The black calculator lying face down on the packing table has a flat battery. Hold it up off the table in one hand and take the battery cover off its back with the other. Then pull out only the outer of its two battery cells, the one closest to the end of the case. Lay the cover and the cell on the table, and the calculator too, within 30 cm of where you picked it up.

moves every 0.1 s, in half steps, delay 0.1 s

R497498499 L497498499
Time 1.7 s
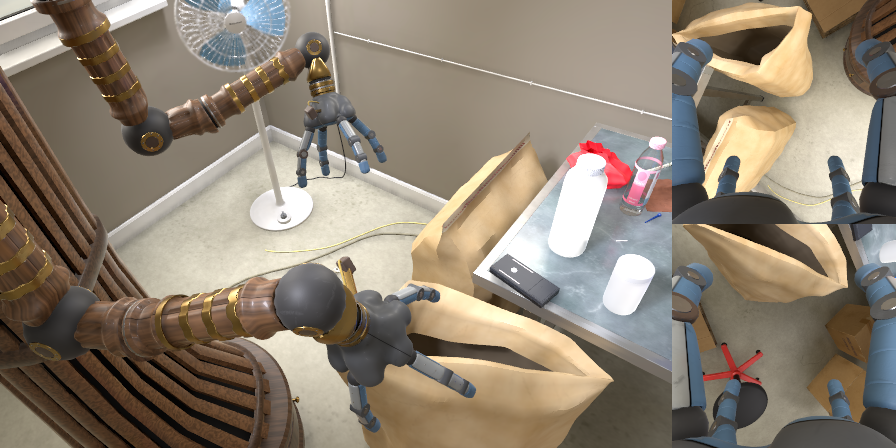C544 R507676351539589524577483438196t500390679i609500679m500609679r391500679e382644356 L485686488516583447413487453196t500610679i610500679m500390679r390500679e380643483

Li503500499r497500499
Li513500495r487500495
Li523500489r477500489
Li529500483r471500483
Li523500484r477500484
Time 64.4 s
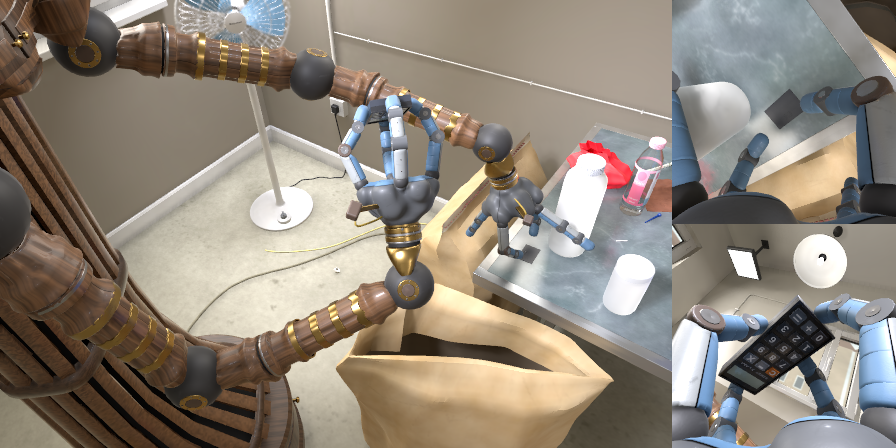C544 R510608421496421562600500506055t500461677i558501678m500536679r404501680e414695360 L587720451534592482438507422062t500540672i645500659m500458674r355500659e471628510

L440416522t500502501e479468586
L438414523e478464579
L442416521e478466569
L451432517499500503500e482474549
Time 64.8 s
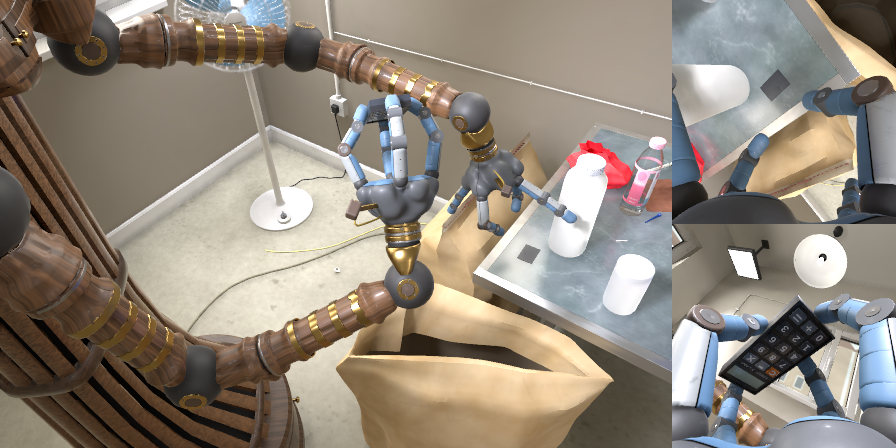C544 R509608421496421562600500506055t500461677i558501678m500536679r404501680e414695360 L574703456534592482438507422064t500542673i646500658m500458674r354500658e465620530

L465450511
L480472504
hold
Rt499527487i455502482m503456473
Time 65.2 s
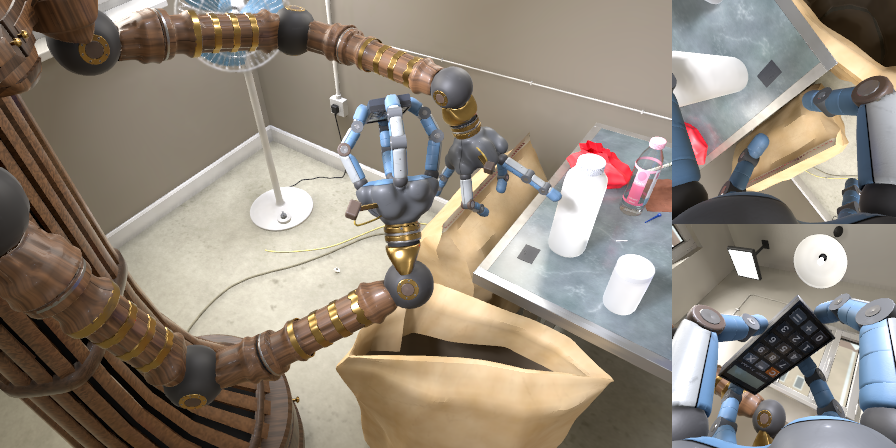C544 R509608421496421562600500506055t500461677i558501678m500536679r404501680e414695360 L568694458534592481438507421064t500542673i646500658m500458674r354500658e462618535

hold
hold
hold
hold
L500496500
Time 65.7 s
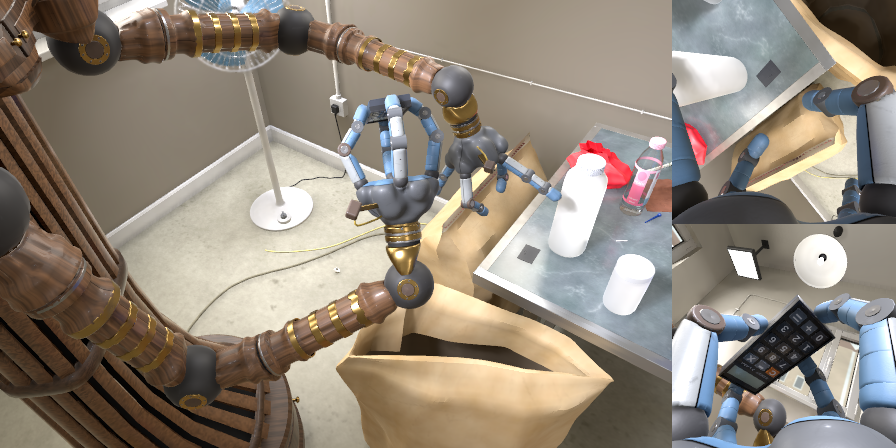C544 R509608421496421562600500506055t500461677i558501678m500536679r404502680e414695360 L568694458533593481438506421064t500542673i646500658m500458674r354500658e463618535

hold
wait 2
Lt500503502m500497502
Lt500519508m500481507
Lt500543510m500458509
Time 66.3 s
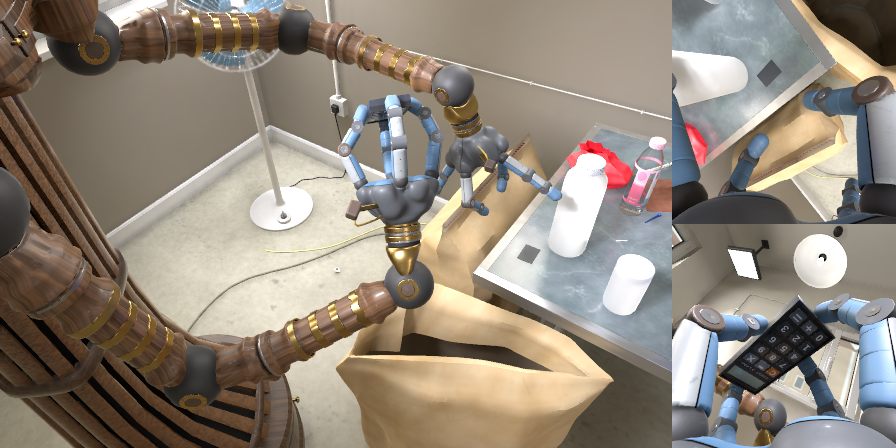C544 R509608421496421562600500506055t500461677i558501678m500536679r404502680e414695360 L568694458533593481438506422073t500547676i646500658m500454676r354500658e463618535

Lt500559504m500441504
Lt500549498
Lt500526496m500469496
Lt500511497
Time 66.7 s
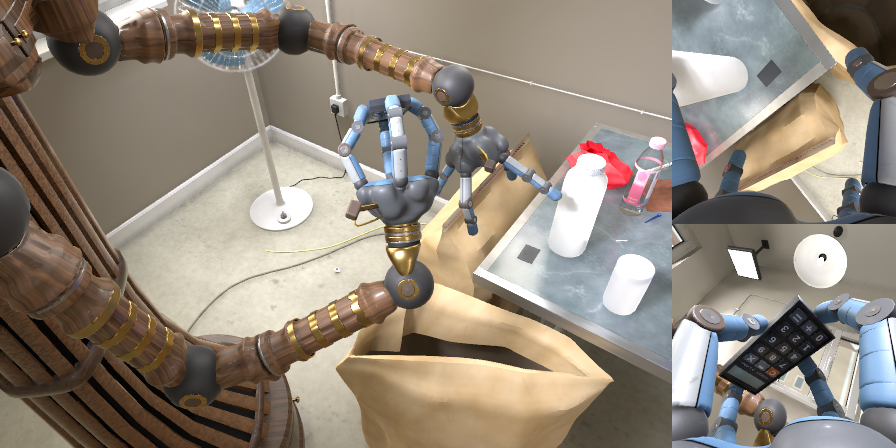C544 R509608421496421562600500506055t500461677i558501678m500536679r404502680e414695360 L568694458533593481438506422191t500607680i646500658m500397681r354500658e463618535

hold
Lt500503499m500498499
hold
Lt500499500
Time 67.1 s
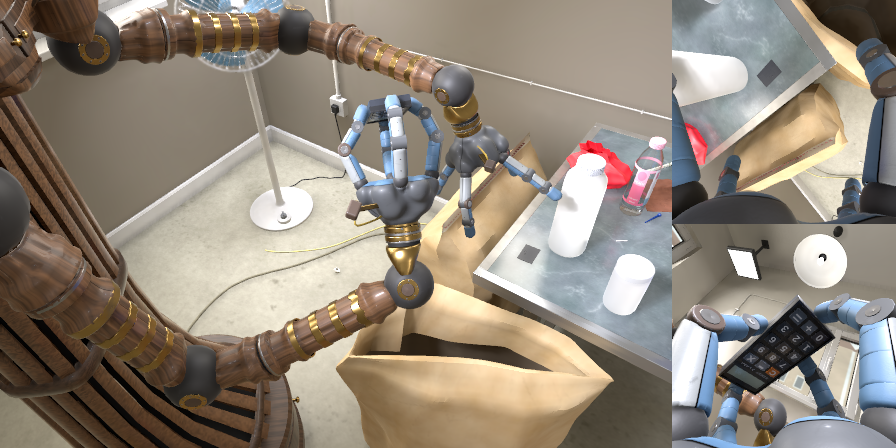C544 R509608421496421562600500506055t500461677i558501678m500536679r404502680e414695360 L568694458533593481438506422196t500611679i646500658m500391679r354500658e463618535

L495486498500502500500t500490500m500505499
L492466497500504500500t500487500m500511500
L489438496498510501500t500488500m500512500e505472507
L484412494497514503500t500491500m500512500e505458511
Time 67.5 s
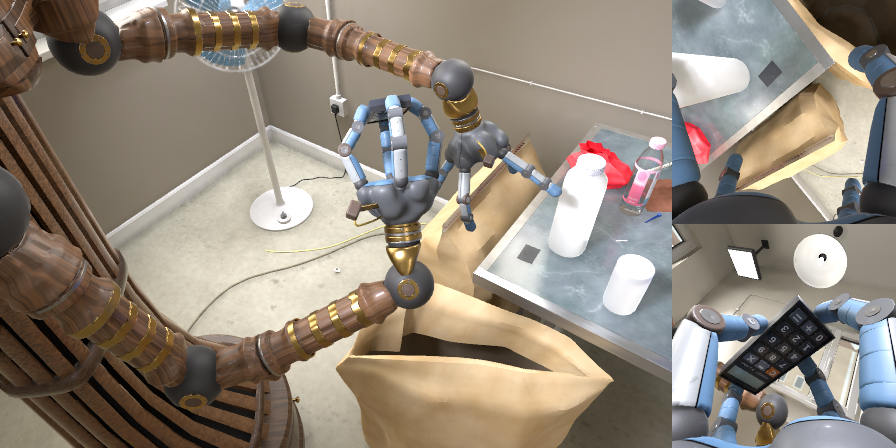C544 R510608421496421562600500506055t500461677i558501678m500536679r404502680e414695360 L567687458532593480435506424178t500599679i646500658m500401679r354500658e463614537

Rt499527487i454503482m502456473r553501498 L480396494497516503500t500494500m500511500e505452511
L476394491497516503500t500496500m500511500e504452509
L472396491497516503500t500495500m500511500e505456507
L467398488497516503500t500493500m500511500e503456507
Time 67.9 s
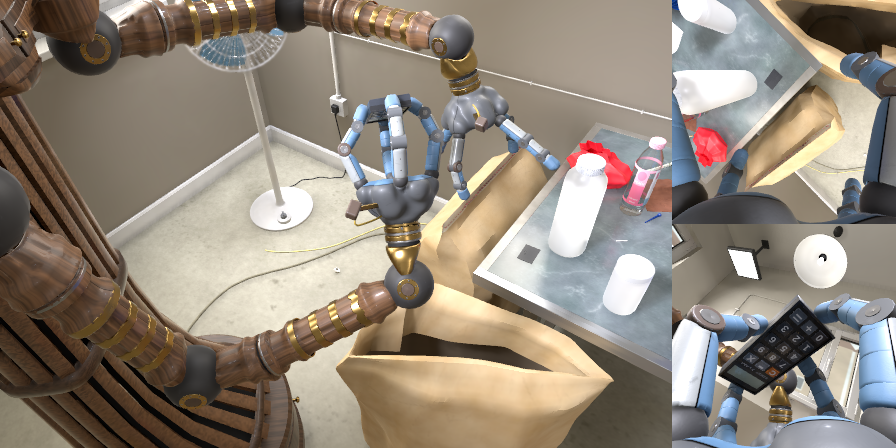C544 R509608421496421562600500506055t500461677i558501678m500536679r404501680e414695360 L562665456528593475427503432158t500592679i646500658m500414679r354500658e462604541

L463400486498516505500t500492500m500511500e501458506
L460400483498516505500t500492500m500512500e502456504
L457400482497516503500t500492500m500512500e500458504
L453402481497516503500t500492500m500512500e498458505
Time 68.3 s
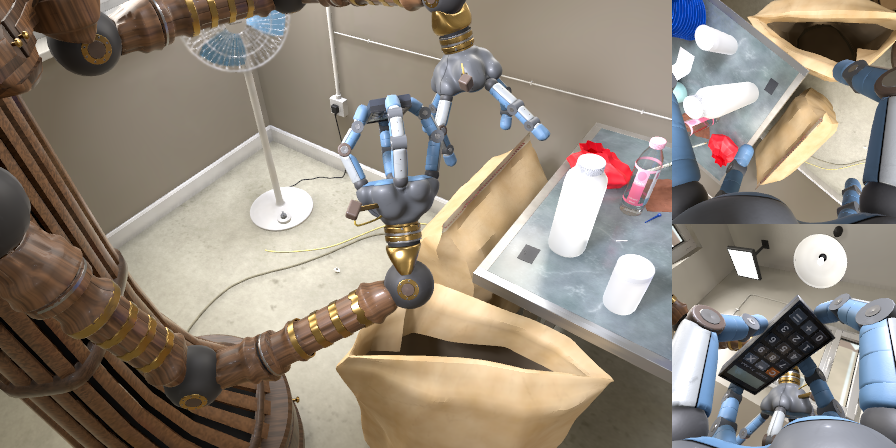C544 R510608421496421562600500506055t500461677i558501678m500536679r404501680e414695360 L554644453522593470419500441135t500582679i646500658m500427679r354500658e461594544

L451404482497516503500t500492500m500512500e503458501
Re506504499 L449408479498516505500t500492500m500512500e501462497
L446408476498518505500t500492500m500512500e504462494
L445408474497518503500t500490500m500512500e502462495
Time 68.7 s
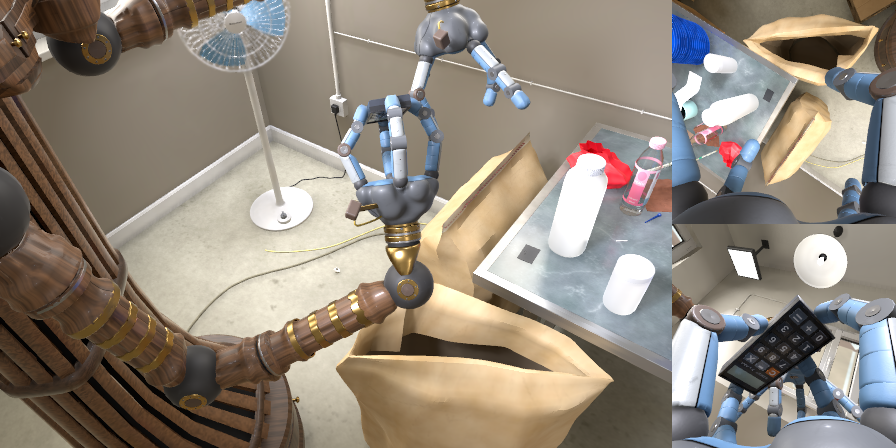C544 R509608421496421562600500506055t500461677i558501678m500536679r404501680e414695360 L543624449516593466413498451111t500572679i646500658m500441679r354500658e460585545

L442412473495518504500t500488500m500512500e503462492
L439414470496518506500t500488500m500513500
L438414468498518505500t500488500m500513500
L438418464498520505500t500488500m500513500
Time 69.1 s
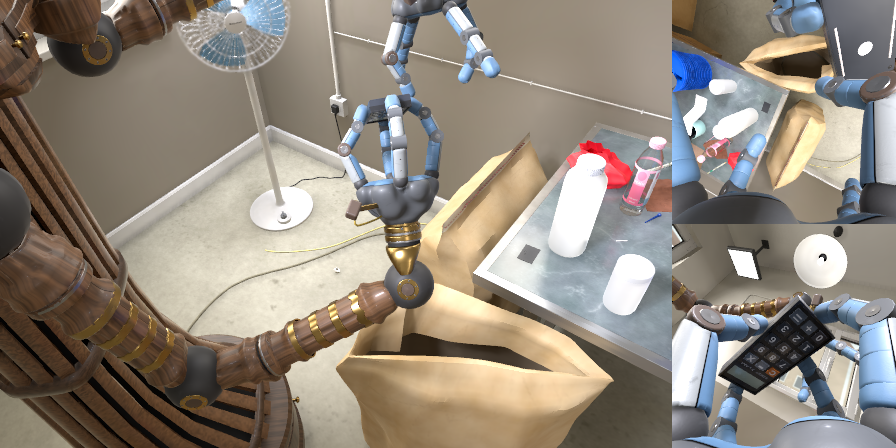C544 R509608421496421562600500506055t500461677i558501678m500536679r404501680e414695360 L531605444510592463407495463082t500558679i646500658m500456679r354500658e460576544

L436424458495524504500t500487500m500506500e511474480
L434430455494526507500t500487500m500506500e515476474
L436444449494528507500t500487500e519480468
L446464441494530507500t500497499m500506498e527496457
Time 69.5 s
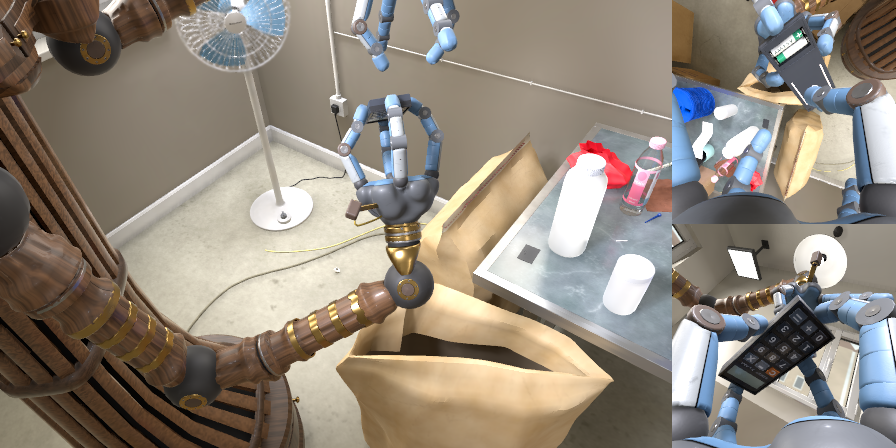C544 R509608421496421562600500506055t500461677i558501678m500536679r404501680e414695360 L517591435499591459402490481058t500542679i646500658m500464679r354500658e462570540

L458484444496528506500t500488495i495500504m500519492r505500504e529508457
L471500454496524506500t500496500i500500499m500500499r499500500e525514463
L483504470497516503500t500491497i498500502m500509496r502500502
L493502488t500504502i503500498m500490504r497500498
